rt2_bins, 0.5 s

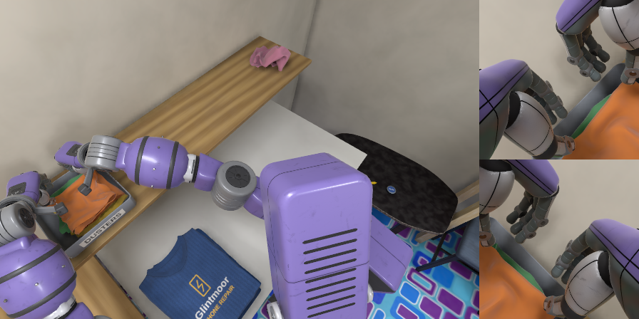R 727 122 1221, 31 8 -95, 89 33 32, 25, tips 15 27 125, 21 66 125, 4 67 125, -13 67 121. L 726 213 1220, 32 -6 -95, -89 32 -32, 24, tips 15 -27 125, 21 -66 125, 4 -67 125, -13 -67 122. Base. Camera 150 107 1826, 36 -42 -83, -75 -66 0

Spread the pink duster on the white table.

0 107 122 143 127 135 128 190 128 128 128 128 128 128 128 128 128 128 128 128 108 128 141 127 136 130 191 128 128 128 128 128 128 128 128 128 128 128 128 128 128 128
